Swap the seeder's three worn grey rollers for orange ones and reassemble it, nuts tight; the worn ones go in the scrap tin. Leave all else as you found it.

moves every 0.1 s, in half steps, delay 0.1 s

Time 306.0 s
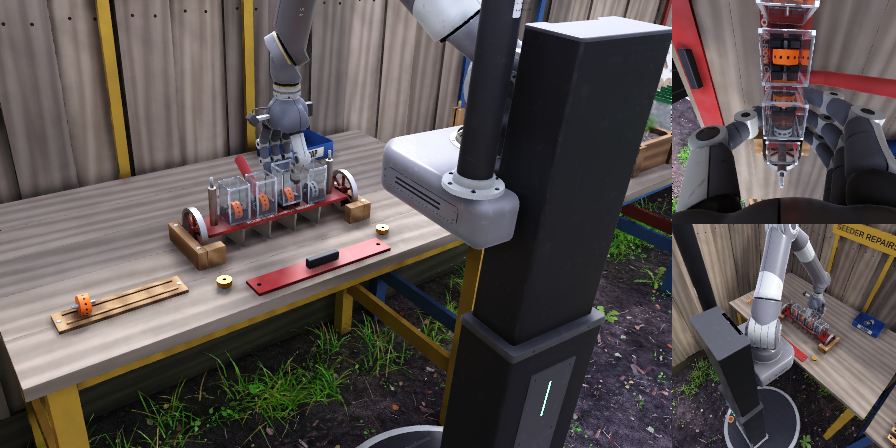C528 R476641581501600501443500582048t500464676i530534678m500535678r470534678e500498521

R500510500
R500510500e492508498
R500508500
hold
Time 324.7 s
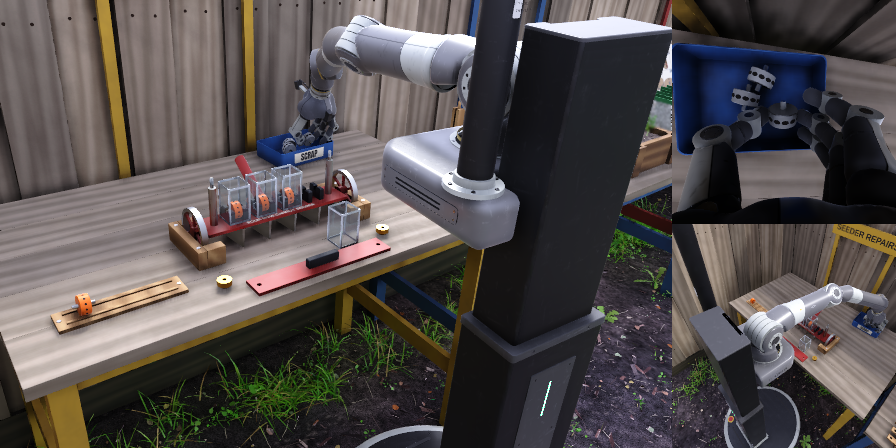C528 R486663696484591539578488561034t500469676i530533678m500526678r470533678e516568578

Rt500498500i500502500m500501500r500502500
Rt500497500i500503500m500502500r500503500
Rt500497500m500503500
Ri500501500r500501500
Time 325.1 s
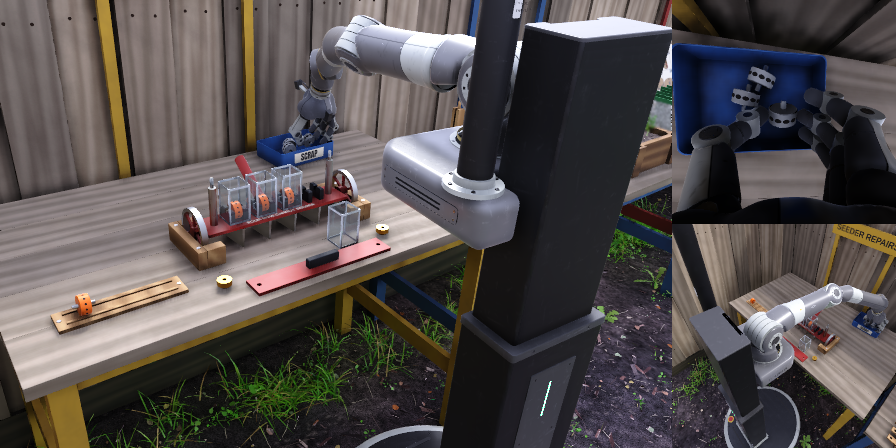C528 R486663696484591539578488561039t500466676i530535678m500528678r470535678e516568578

Rt500498500i500499500m500505500r500499500
hold
hold
hold
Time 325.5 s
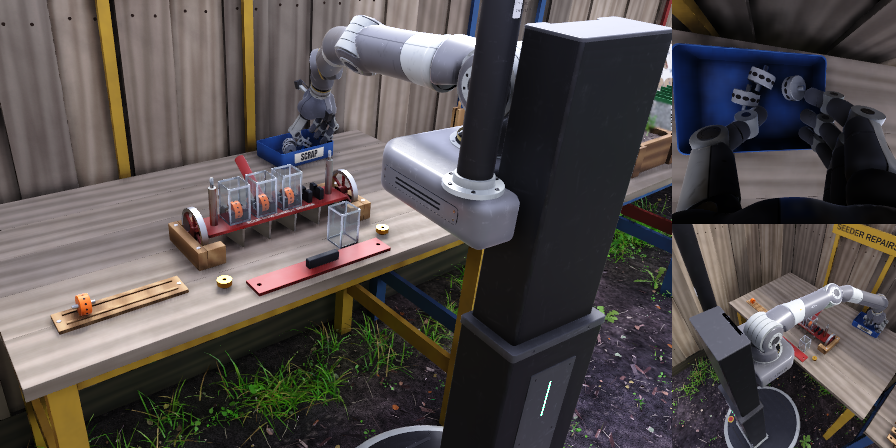C528 R486663696484591539578488561045t500464676i530535678m500533678r470534678e516568578

R500486500
R500464500
R499442494499498498500e481458488
R493426483497496499500e472446479
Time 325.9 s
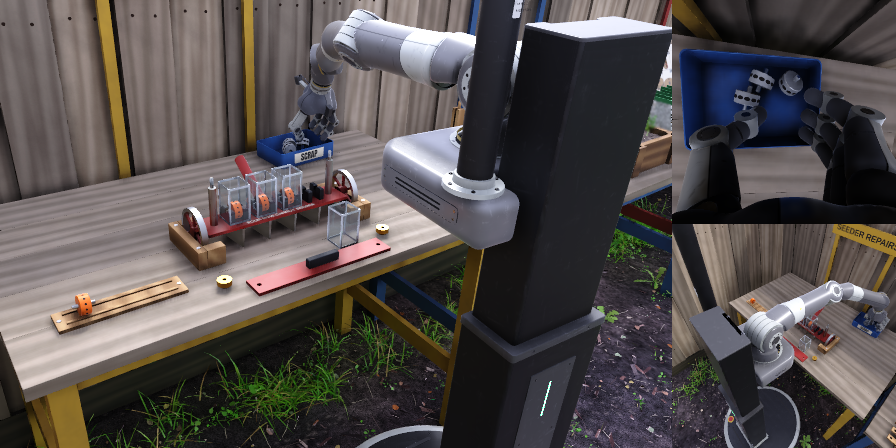C528 R486658696484590539578487561046t500464676i530534678m500534678r470534678e515565578

R484426468496490498500e469432474
R477438447494482497500e468426468
R469452428493474495500
R461464414493468495500
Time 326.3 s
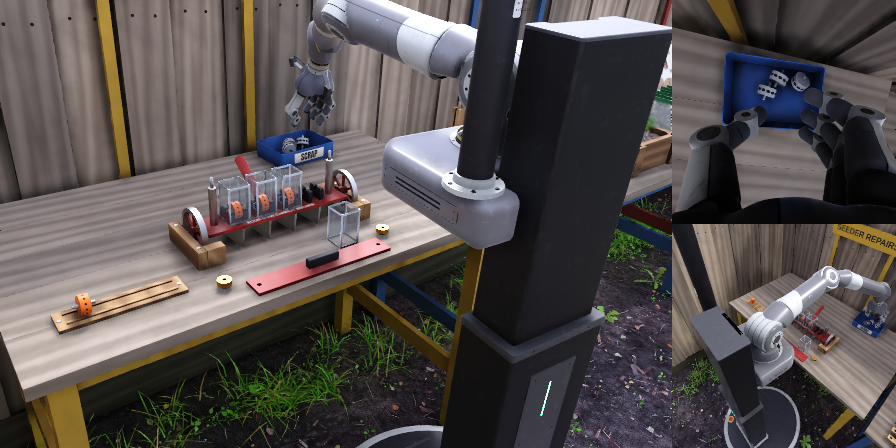C528 R482643688481592535571488569046t500464676i530534678m500534678r470534678e509550572

R456470406490466494500
R457472403489466493500
R455472404491466492500
R454472402491466492500
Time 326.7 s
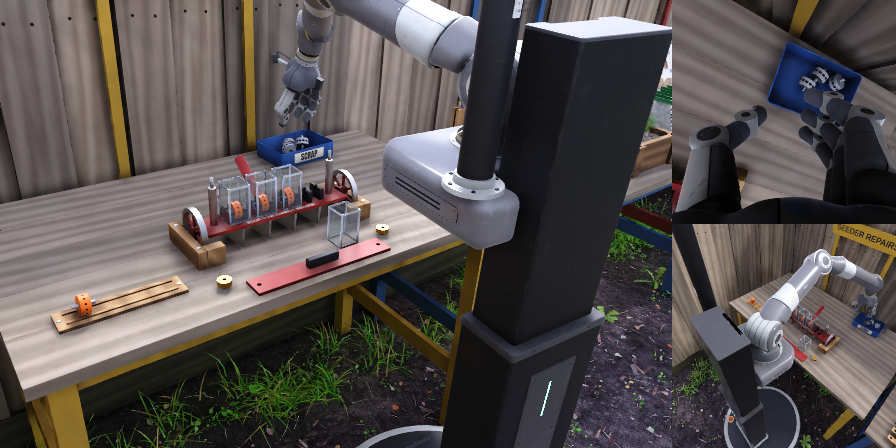C528 R472637667477594524551490586046t500464676i530534678m500534678r470534678e502535562

R454472402491464492500e478458448
R455472404492464491500e479460447
R455472404492466491500e484460447
R454474402492466491500
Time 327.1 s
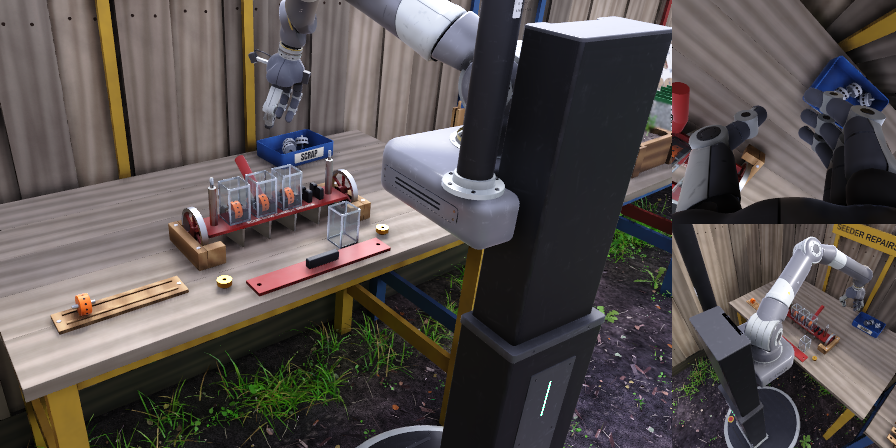C528 R462630646478597514526492596046t500464676i530534678m500534678r470534678e497524550

R454478402494468490500
R454482402495470491500
R453484400495472491500
R453488400497474490500
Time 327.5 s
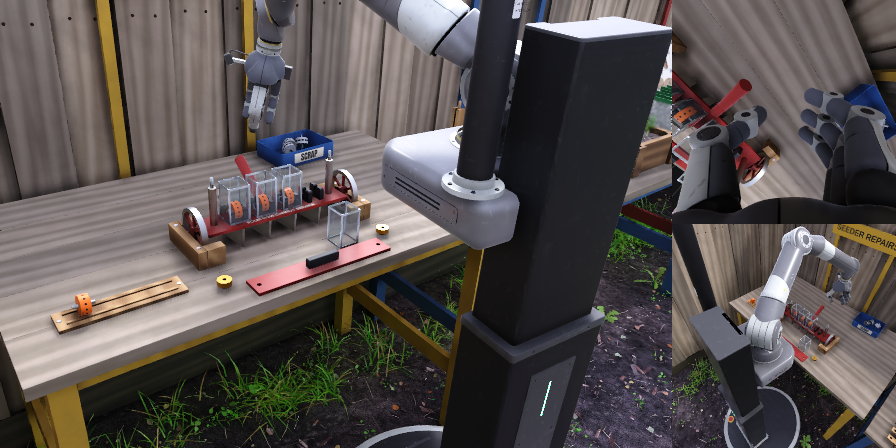C528 R452626624482598506503494600046t500464676i530534678m500534678r470534678e495515538

R452492399498474492500
R452496399498476492500e484486440
R453496400498478492500e484490440
R453500400499480494500e488492442
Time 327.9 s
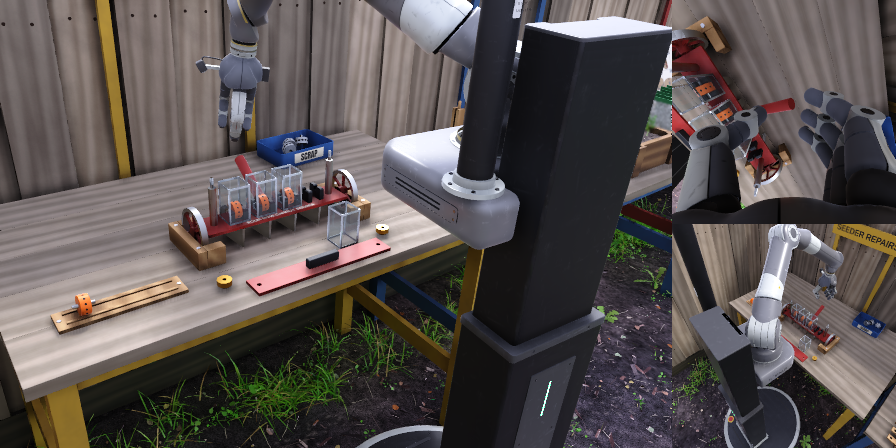C528 R441624602487599502484496599046t500464676i530534678m500534678r470534678e492510525

R453500400499480494500e489494444
R453498400499480494500e490496446
R453498400499480494500e492498445
R455500399499480494500e493500447
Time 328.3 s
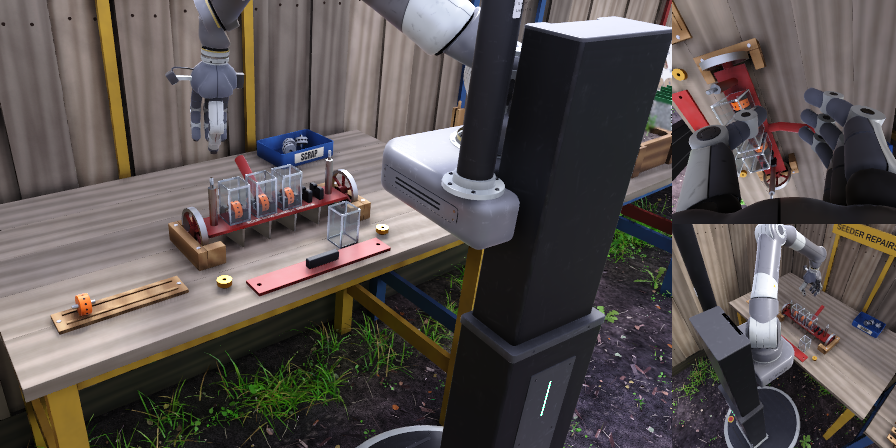C528 R431624580491600500469497595046t500464676i530534678m500534678r470534678e489508512

R453502400499480494500e491504448
R453504400500482496500
R454512402500484496500
R456516401500484496500
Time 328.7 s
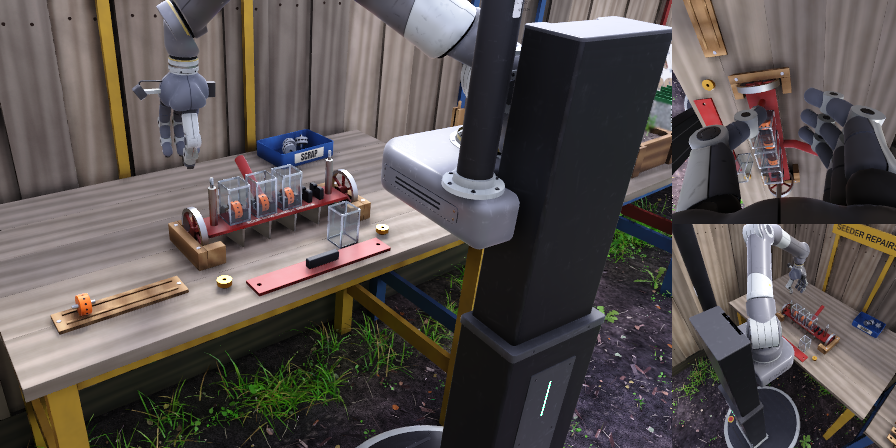C528 R420625558495600499455499589046t500464676i530534678m500534678r470534678e488509500

R454522402500486496500
R455530404501490497500
R456536406502492499500
R459542406500494500500e484540452
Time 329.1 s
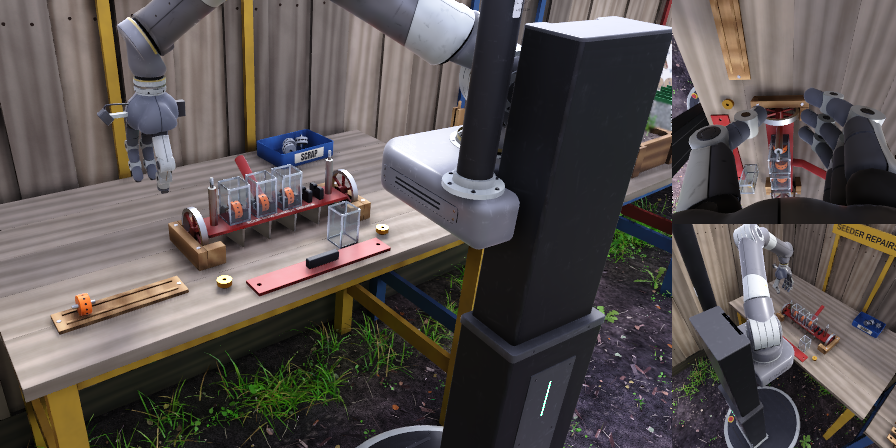C528 R410630537498600500447500585046t500464676i530534678m500534678r470534678e485514490

R459544408500496500500
R459548411
R457550412500498500500
R460550412
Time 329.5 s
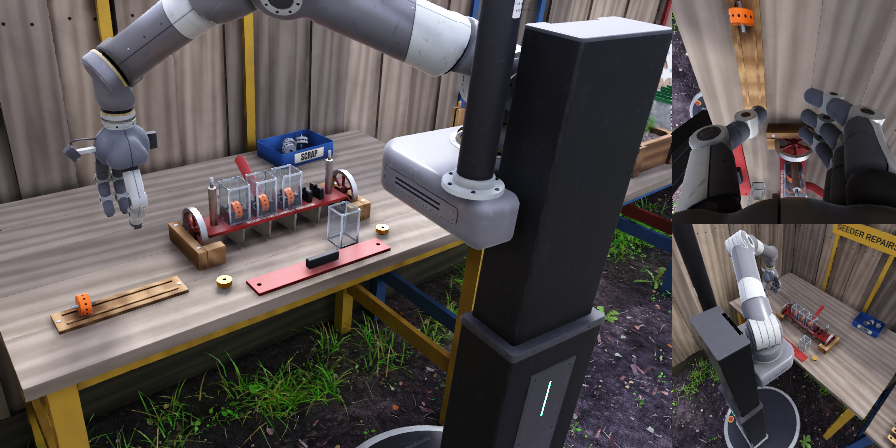C528 R401640517499600500445500583046t500464676i530534678m500534678r470534678e481523480

R459550411500496500500
R459550411
R462548416498498501500
R465542426498498501500
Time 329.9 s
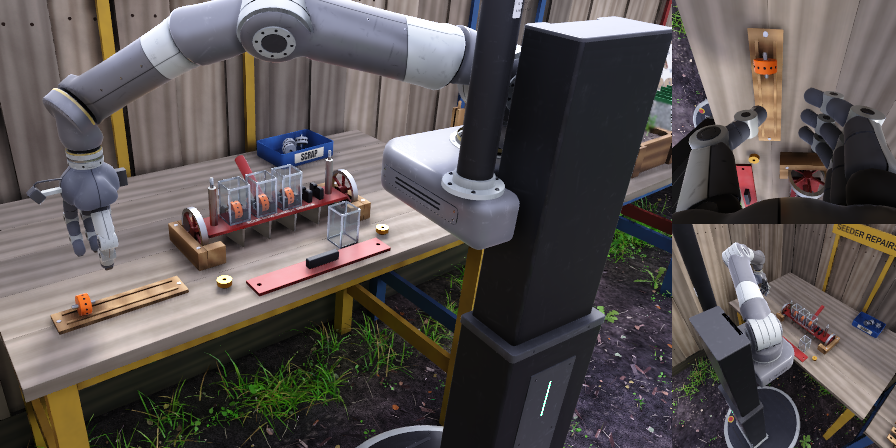C528 R392652497500600500443500582046t500464676i530534678m500534678r470534678e478537474

R472534438
R479526455
R487514473
R496506489
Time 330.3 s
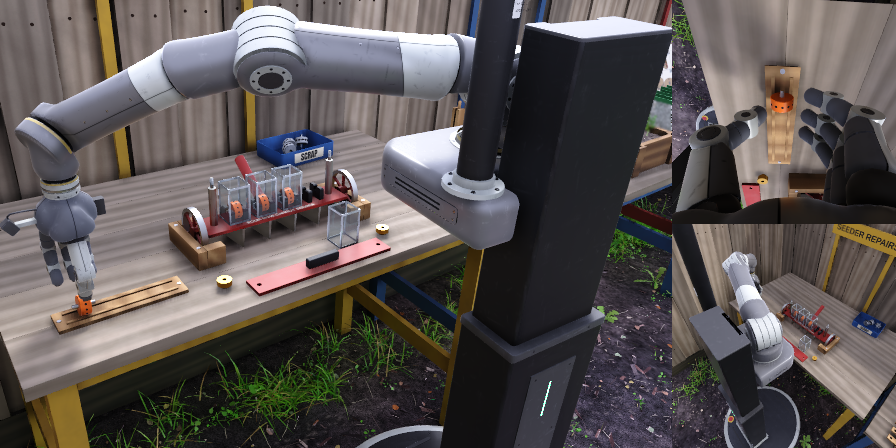C528 R386659485500600500442500582046t500464676i530534678m500534678r470534678e476549472

hold
hold
hold
hold
hold
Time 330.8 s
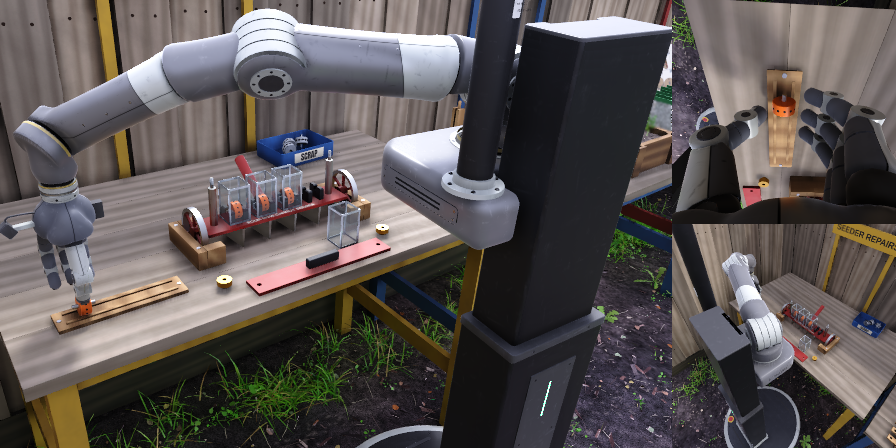C528 R386659484500600500442500582046t500464676i530534678m500534678r470534678e475550471

R499498503
hold
hold
hold
R505520504500498500500t500495500i500505500m500505500r500505500
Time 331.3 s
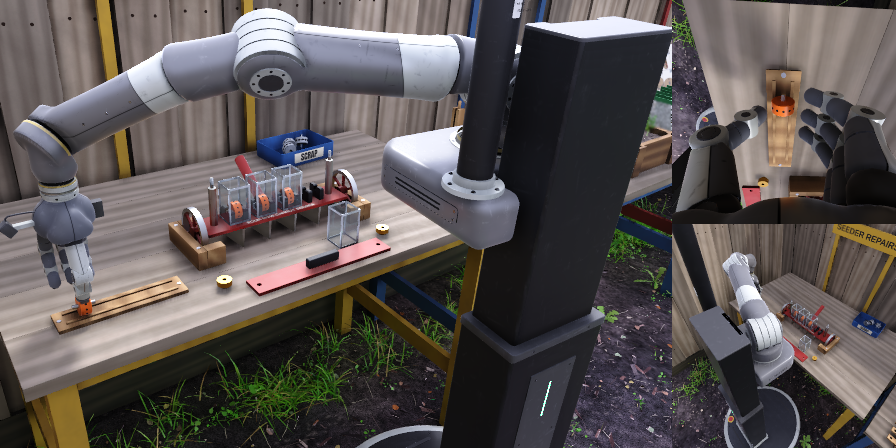C528 R386659484500600500442500582046t500464676i530534678m500534678r470534678e475550472

R508542507
R506550506
R501538502
R500520500
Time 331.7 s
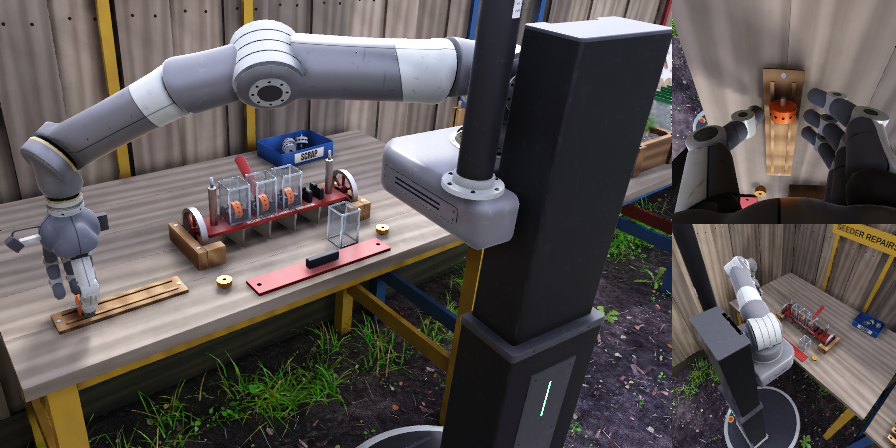C528 R387667485500600500442500581055t500460676i530539678m500538678r470539678e475554473

R501506502
hold
hold
Rt500510500m500490500
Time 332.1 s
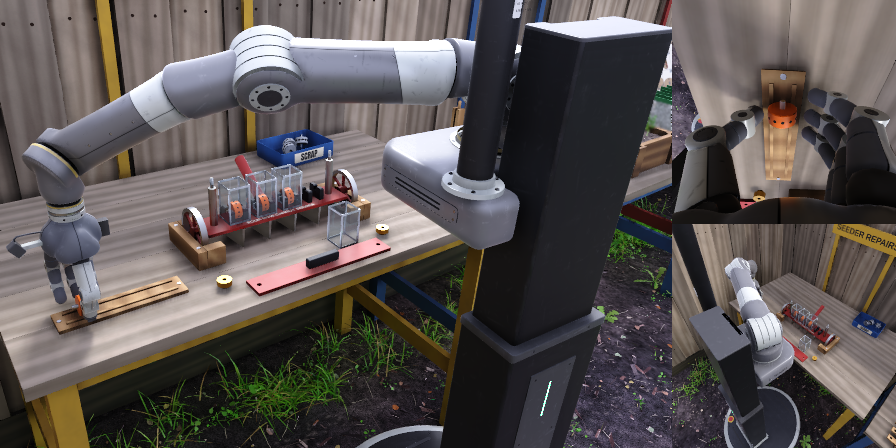C528 R387669485500600500442500581056t500460676i530539678m500539678r470539678e474556473

Rm500491500
Rm500491500
Rm500493500
R500500500t500504500
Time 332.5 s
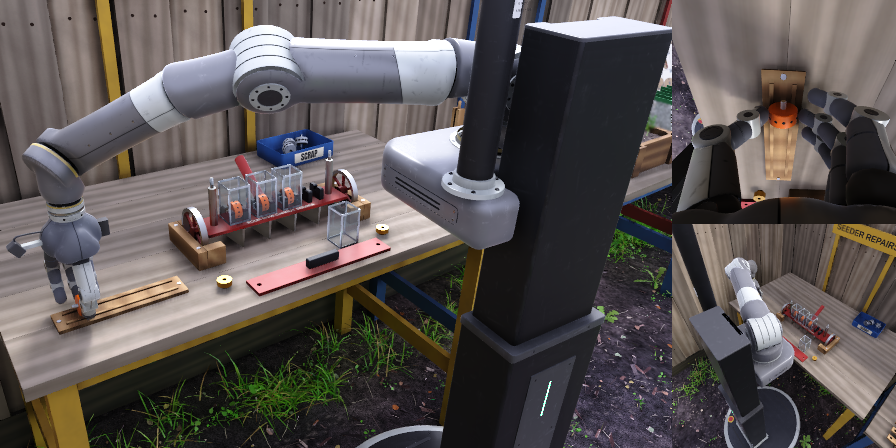C528 R387669485500600500442500581038t500468676i530539678m500529678r470539678e474556473

Rt500505499m500496500
Rt500506499m500494499
Rt500506498m500492498
Rt500506498m500490497
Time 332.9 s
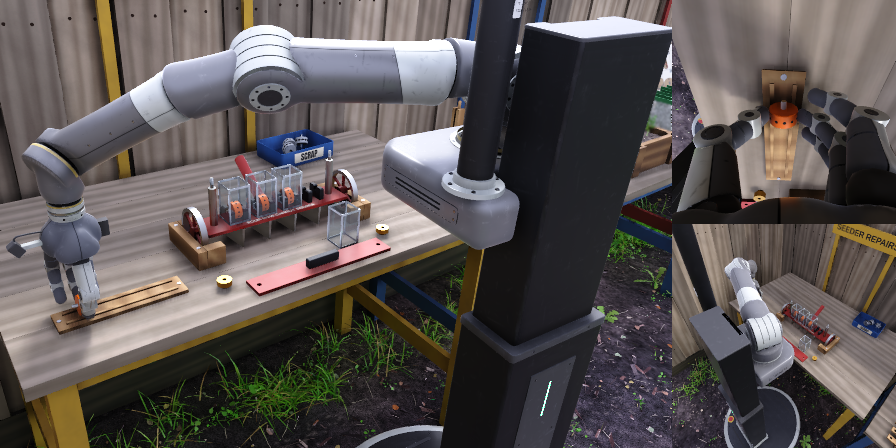C528 R387669485500600500442500581035t500469676i530539678m500527679r470539678e474556473

Rt500507497m500489496
Rm500488496
Rm500487496
R500496500
R500476500e505488488
R502452499e506470485
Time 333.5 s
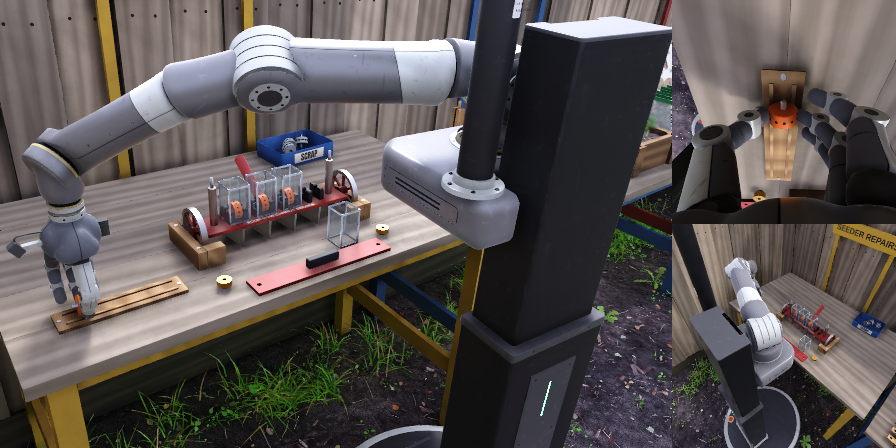C528 R387669485500600500442500581034t500469675i530539678m500526678r470539678e474556473

R502426499
R502410499
R501398502
R505394504
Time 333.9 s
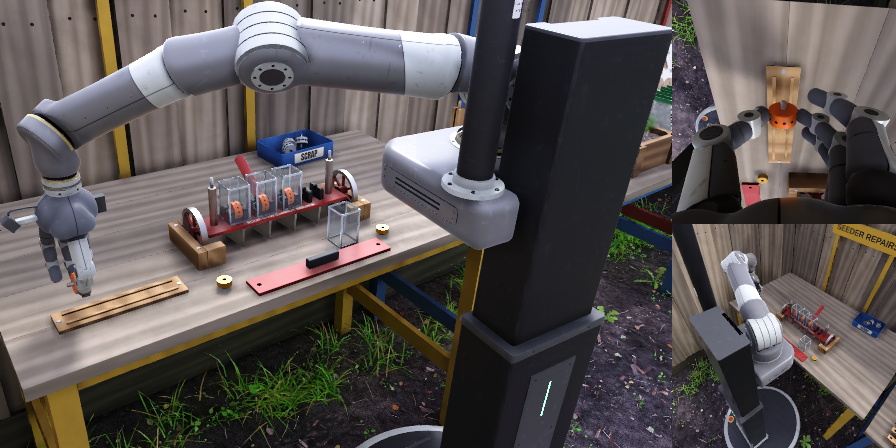C528 R387654485499600499442500581034t500469675i530539678m500526678r470539678e476546470

R515398514
R526408526
R541426541
R554446555e531432498
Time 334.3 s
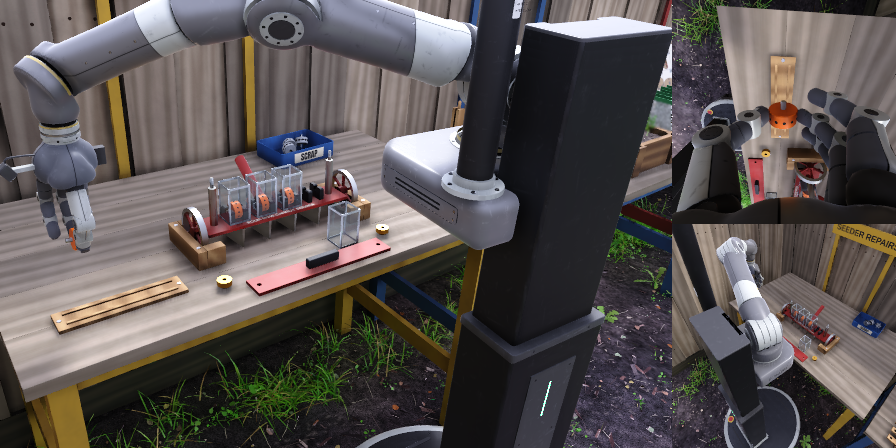C528 R390632488499600499442500581034t500469675i530539678m500526678r470539678e481529470

R564468569
R572482574
R575492579
R575496579
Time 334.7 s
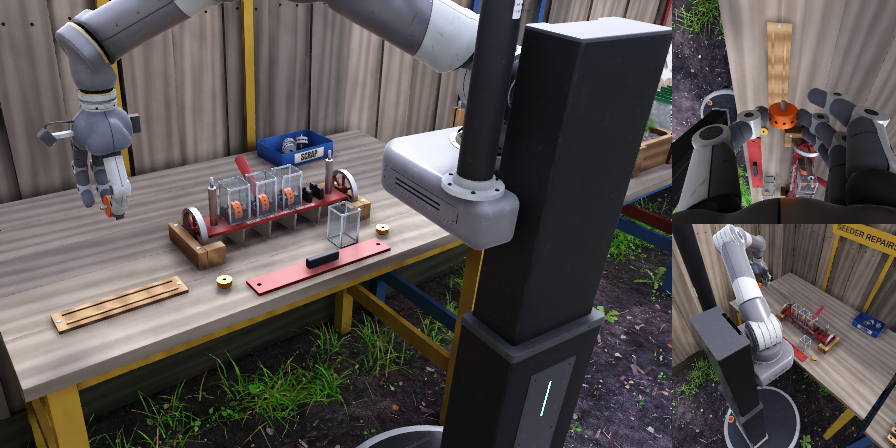C528 R403624502499600499442500581034t500469675i530539678m500526678r470539678e488514471

R575498579
R575498579e520464523
R577498578
R576498577502500499500
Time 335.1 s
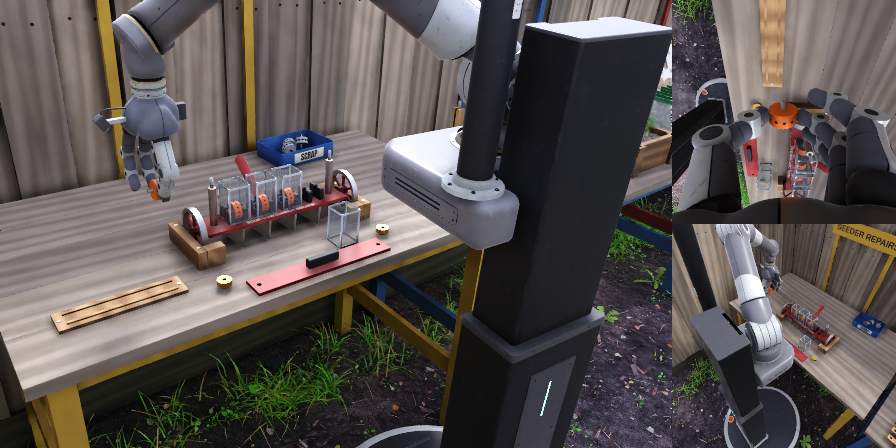C528 R420624519499600499442500581034t500469675i530539678m500526678r470539678e494504477

R575498579
R575498579
R575498579
R574498578e513480536
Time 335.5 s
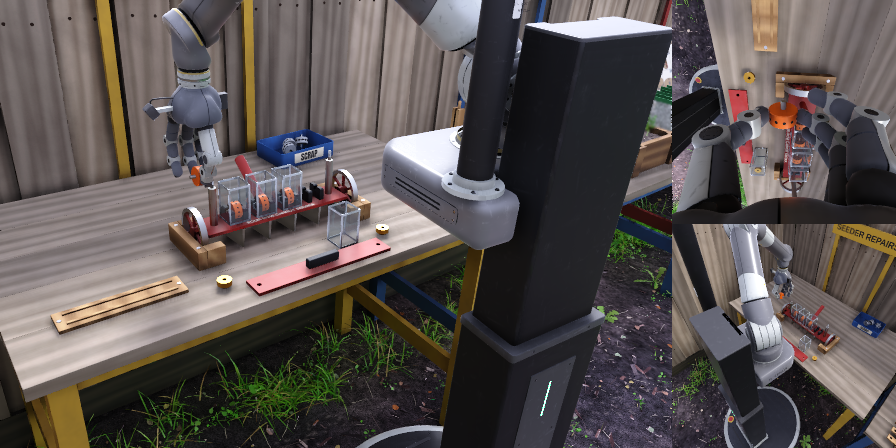C528 R436623536499600500442500581034t500469675i530539678m500526678r470539678e499496485

R574498578e513484536
R576500577e514484540
R575498579
R575498579
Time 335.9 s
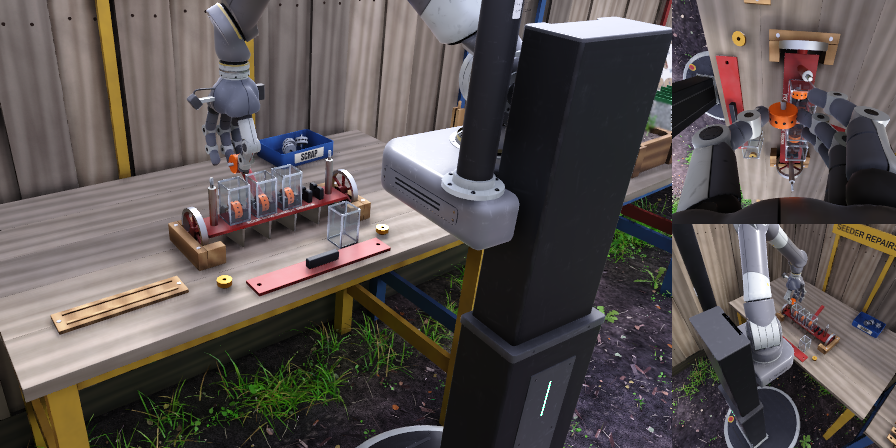C528 R453623553499600500441500581034t500469675i530539678m500526678r470539678e502492494

R576498577
R574498578
R575498579
R574498578e509498545
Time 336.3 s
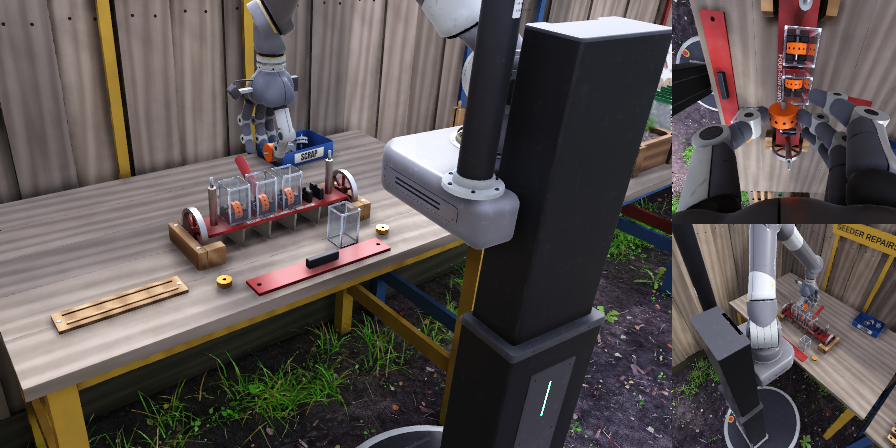C528 R470623571500600500442500581034t500469675i530539678m500526678r470539678e506489506

R568500572
R560504561
R544510546
R529522532
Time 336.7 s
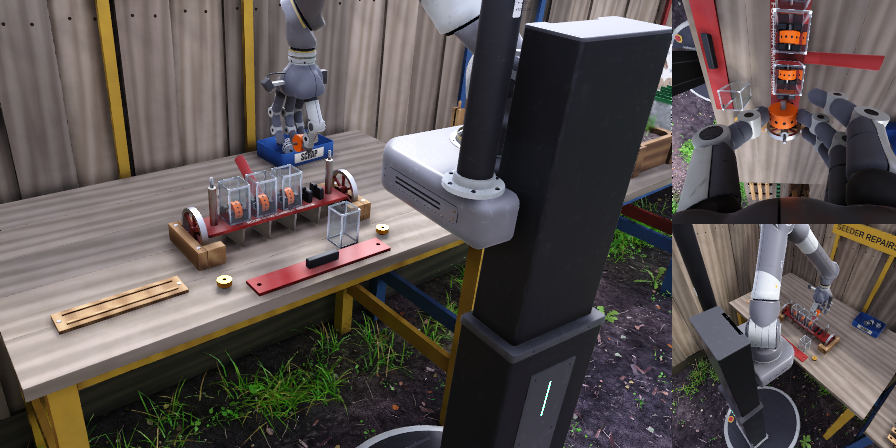C528 R485623586500600500442500581034t500469675i530539678m500526678r470539678e509489516

R518538520
R510554510
R505568504
R503576501
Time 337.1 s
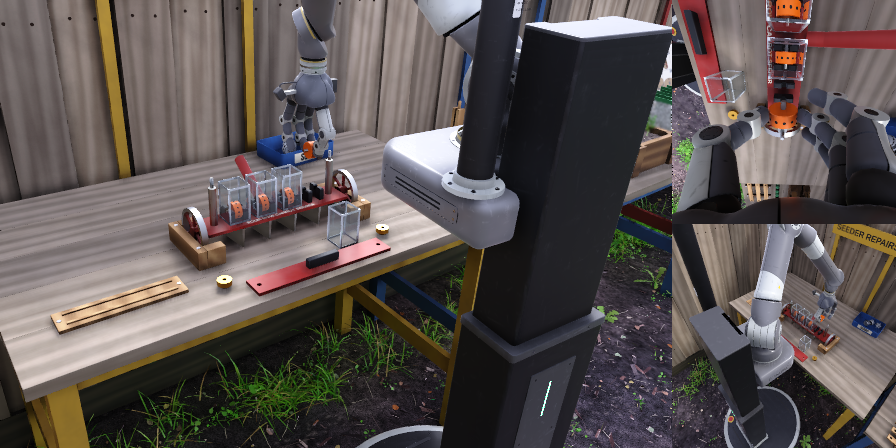C528 R489631591500600500442500581034t500469675i530539678m500526678r470539678e506493523

R500564500e474538524
R500546500
R500522500
R500506500
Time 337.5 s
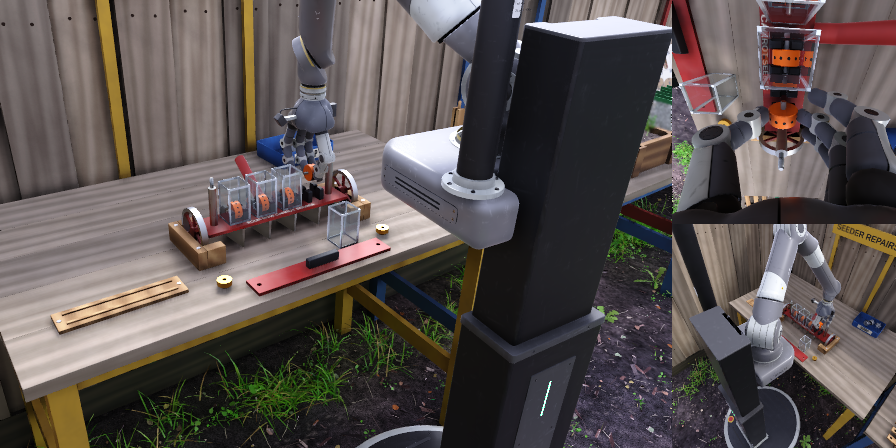C528 R489645591500600500442500581034t500469675i530539678m500526678r470539678e501501529

hold
hold
R500500500502500496500
R501500502504500495500
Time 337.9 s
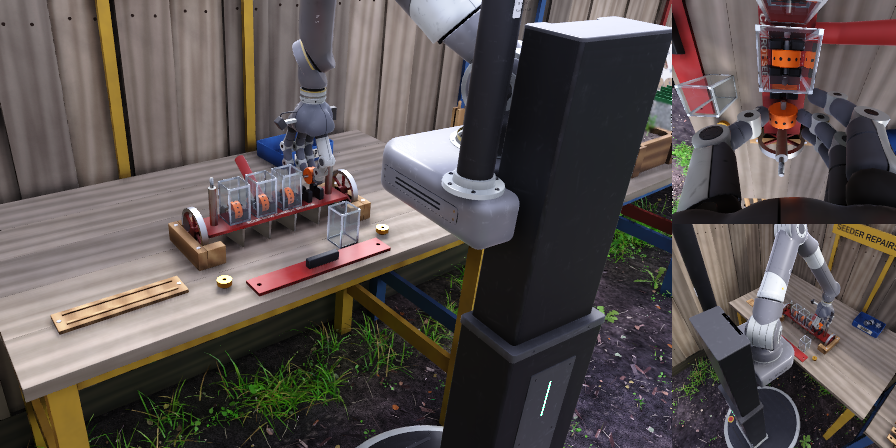C528 R489646591500600500442500581034t500469675i530539678m500526678r470539678e501501529

R498506501
R500514500
R501518502
R501518502
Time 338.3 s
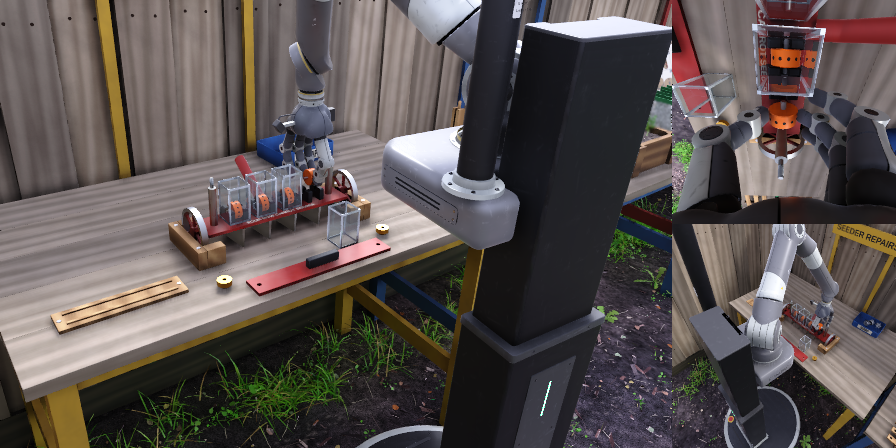C528 R489648591502600502442500581034t500469675i530539678m500526678r470539678e499503528

R500520500
R500524500
R500526500
R500524500
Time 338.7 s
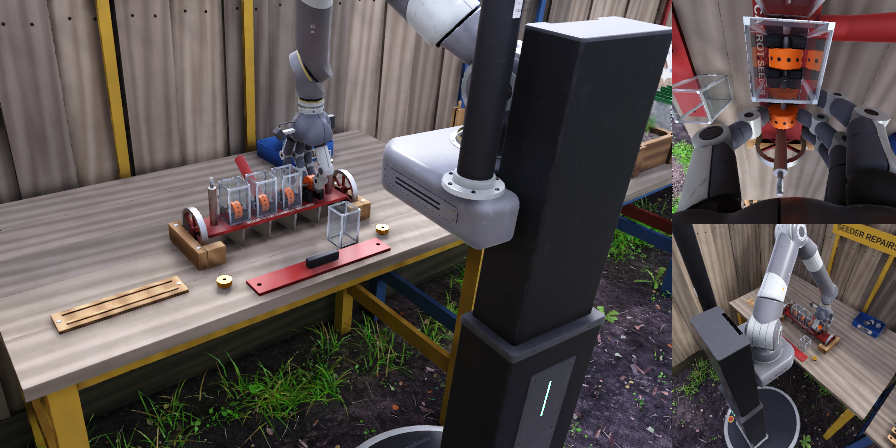C528 R489652592502600502442500581034t500469675i530539678m500526678r470539678e498505531

R502514499
hold
R500500500
hold
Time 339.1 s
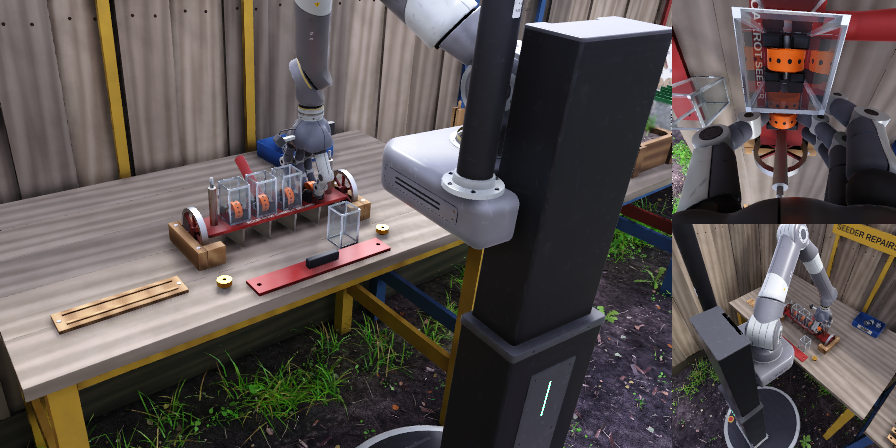C528 R490656592502600502442500581034t500469675i530539678m500526678r470539678e497507532

hold
hold
Rt500500501m500499500
Rt500499500m500499500
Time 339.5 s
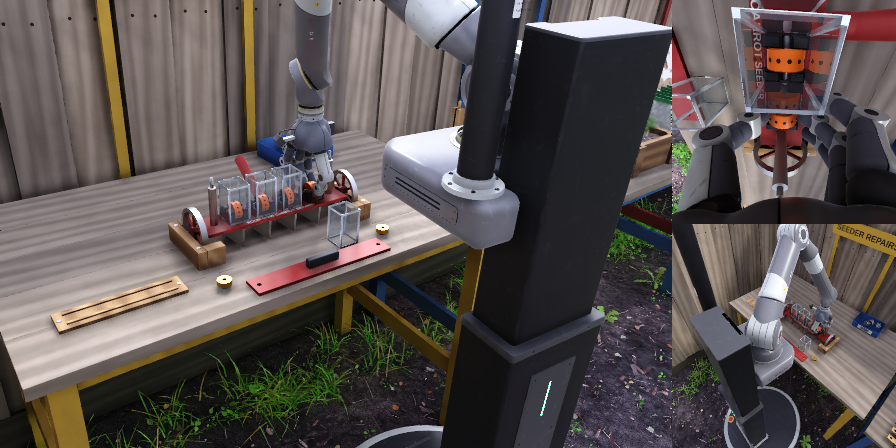C528 R490656592502600502442500581034t500469675i530539678m500526678r470539678e497507532

Rt500499500i500502500m500501500r500502500
Rt500498500i500503500m500503500r500503500
Rt500497500i500505500m500504500r500505500
Rt500492500i500505500m500510500r500505500
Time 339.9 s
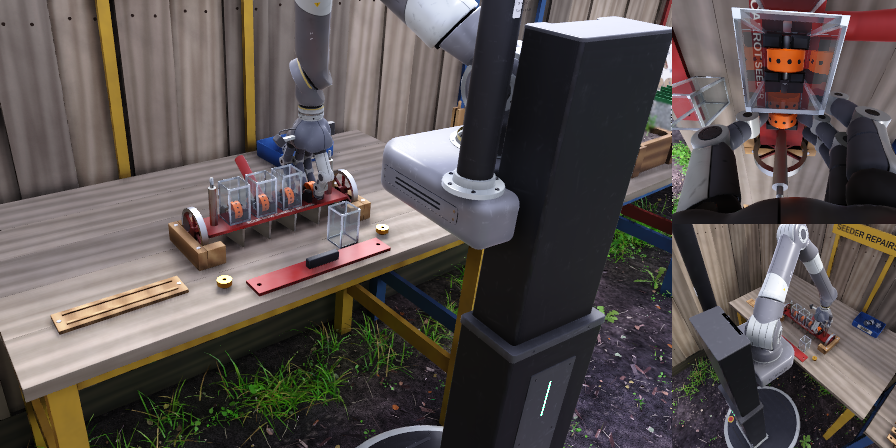C528 R489656592502600502442500581039t500466676i530541678m500528679r470541678e497507532

Ri500502500m500511499r500502500
Ri500498500r500498500
Rt500497500i500495500r500496500
Rm500501500r500496500
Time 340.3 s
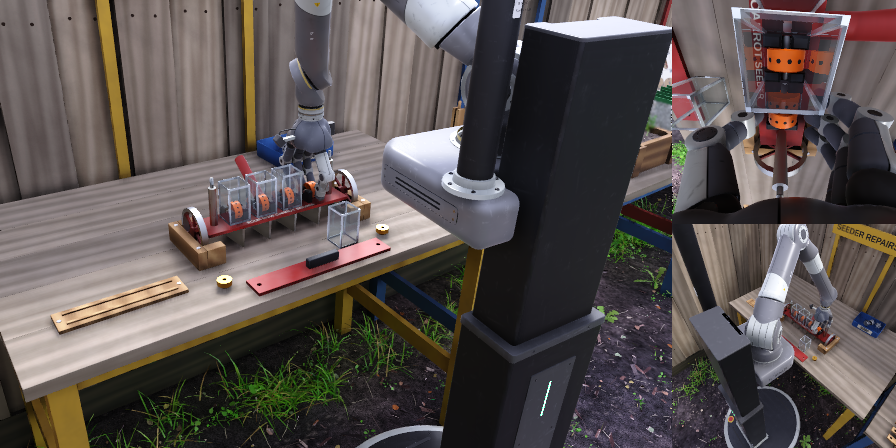C528 R489656592502600502442500581056t500460676i530543678m500539678r470543678e497507532

hold
R500498500
R500486500
R500466500
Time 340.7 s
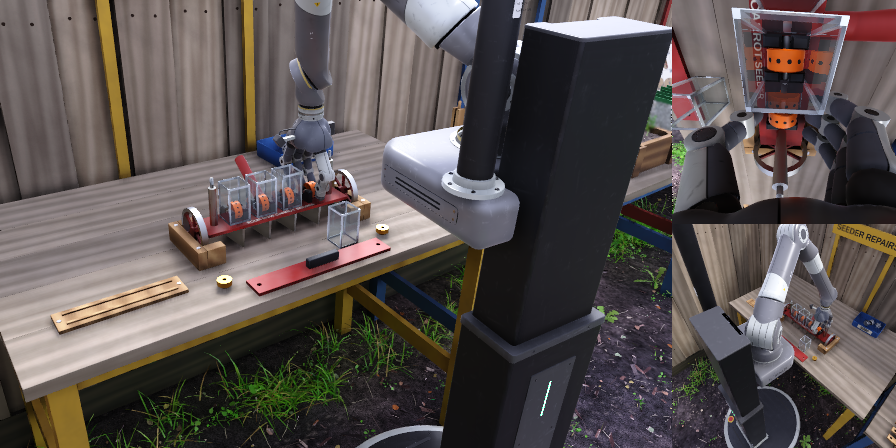C528 R489655592502600502442500581058t500459676i530540678m500540678r470540678e497507532

R502442499
R503422498
R505422493e522456458
R512436481499500498500
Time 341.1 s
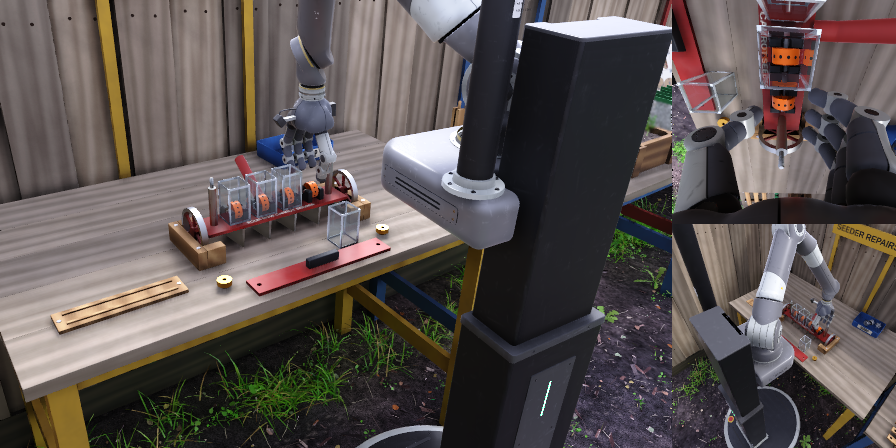C528 R490642592501600502442499581058t500459676i530540678m500539678r470540678e501500527

R524456466
R537476452
R549494436
R557504422
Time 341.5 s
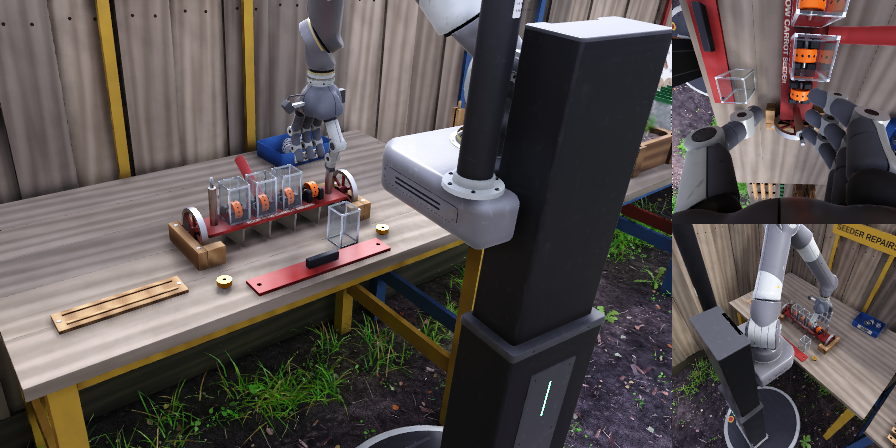C528 R496633583502600502441499581058t500459676i530540678m500540678r470540678e507491519

R557510422
R549518433
R537530452498500501500e506496503
R523544468e494510526
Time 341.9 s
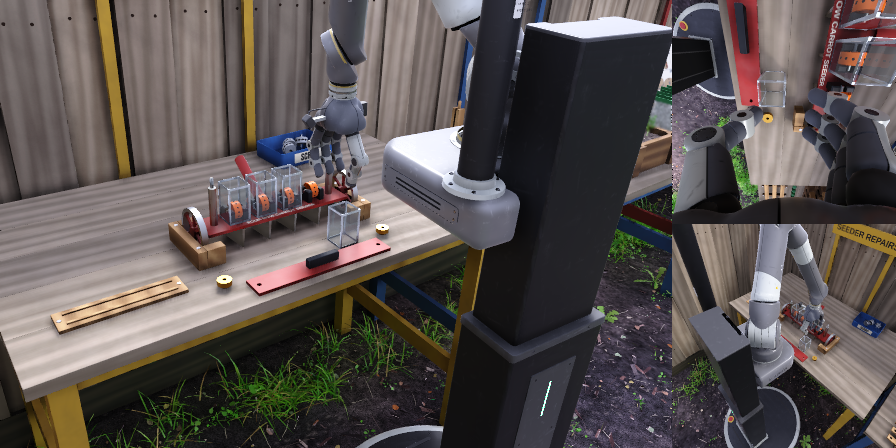C528 R507637567502600502441499581058t500459676i530540678m500539678r470540678e515484514

R513550483497498502500e490520543
R506548494e488524548
R502534499e494518538
R500514500e499508519
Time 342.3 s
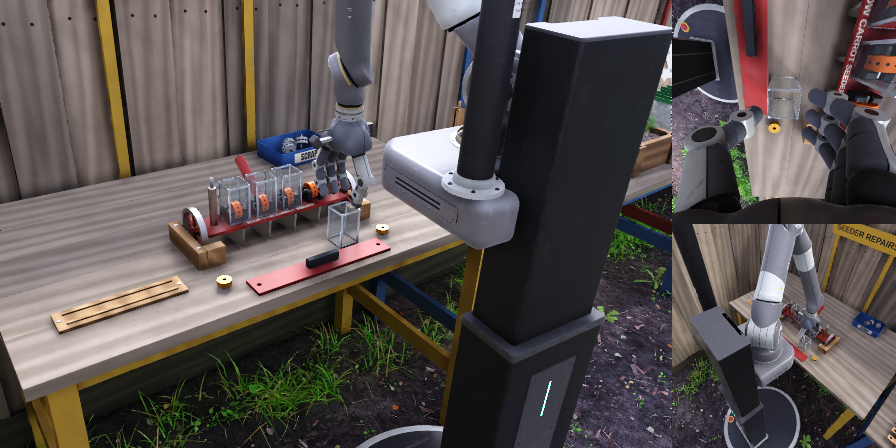C528 R510647564501600500441500581058t500459676i530540678m500539678r470540678e513487522

R500502500e500502504
Re501500502
hold
R500508500t500496500i500504500m500504500r500504500
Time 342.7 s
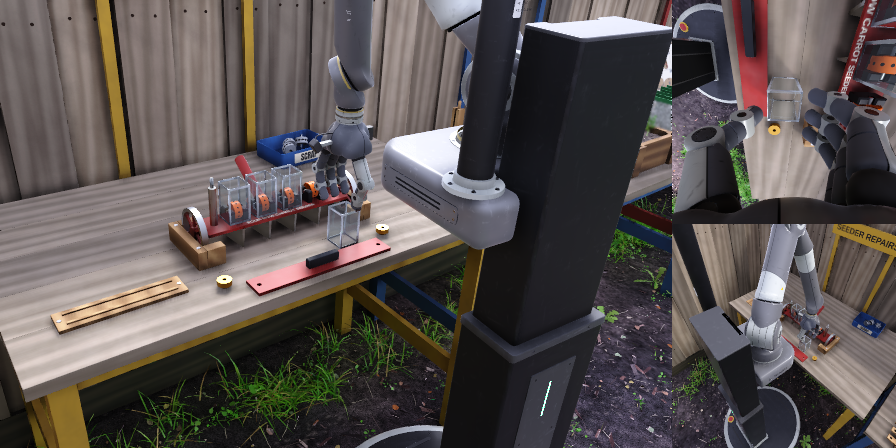C528 R510648564500600500441500581058t500459676i530540678m500539678r470540678e513488524

R501520502498498501500
R499532503t500496500
R499538503e491524537
R500536500501498502500e493524536
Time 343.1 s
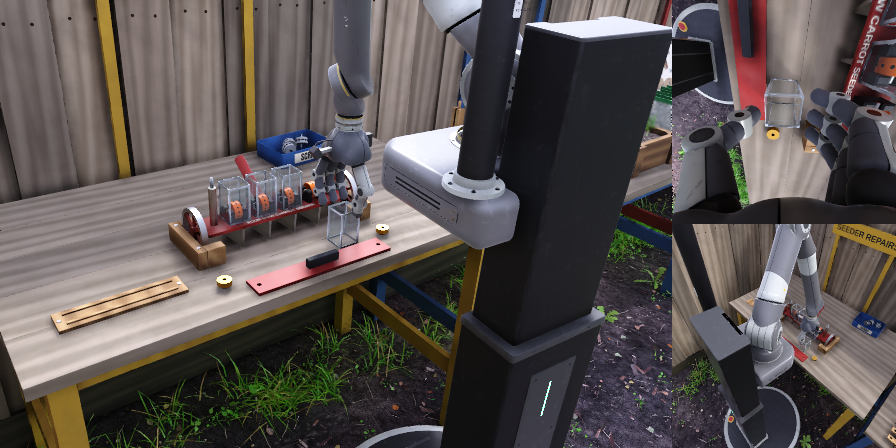C528 R510653564500600500440500580064t500455676i530543678m500543678r470543678e512491529

R499528498e499518531
R500518500500500500500e501512522
R500508500e503504510
Re502500503
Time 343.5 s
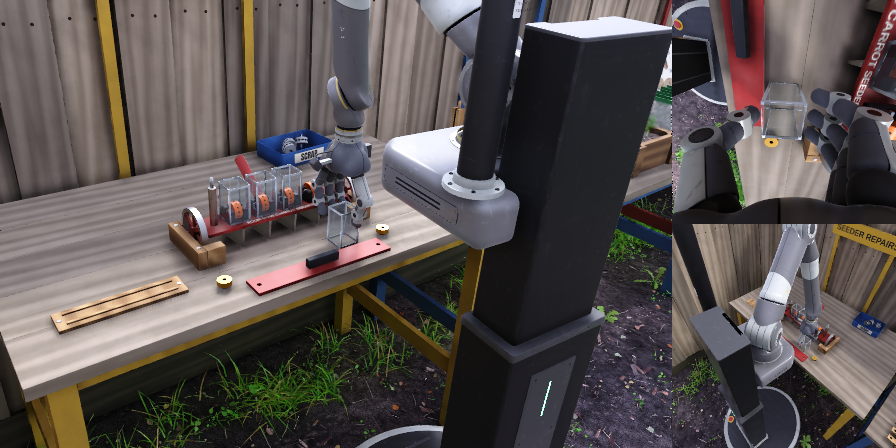C528 R510659564500600500439500580065t500455676i530543678m500543678r470543678e511495535

hold
hold
Rt500508500i500491500m500492500r500492500
Rt500502500i500499500m500499500r500499500
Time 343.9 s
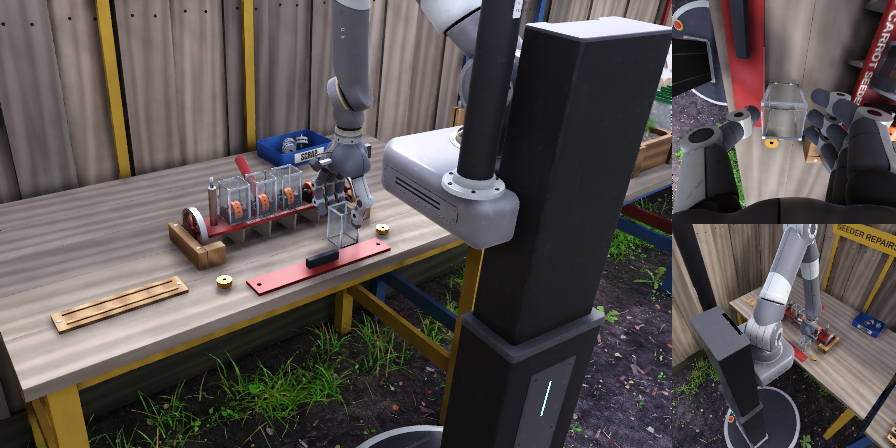C528 R510659564500600500440500580065t500455676i530543678m500543678r470543678e511495535

Rt500506500i500497500m500497500r500497500
Rt500505500i500494500m500495500r500495500
Ri500494500m500495500r500495500
Rt500505500i500494500m500495500r500495500
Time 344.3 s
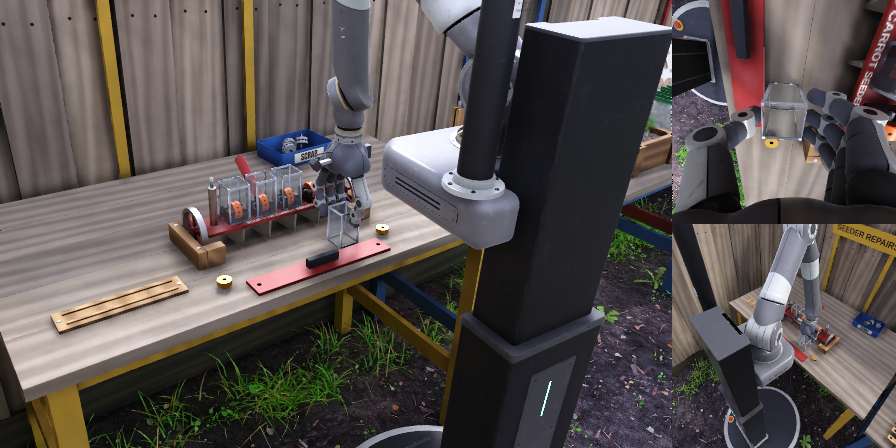C528 R510659564500600500440500580053t500461676i530536678m500537678r470538678e511495535

Rt500501500i500499500m500499500r500499500
Rt500505499i500497499m500498499r500498499
Rt500509498i500495499m500496499r500496499
Rt500512497i500493498m500494499r500495499
R500486500
R500464500t500512497i500492498m500493499r500494499
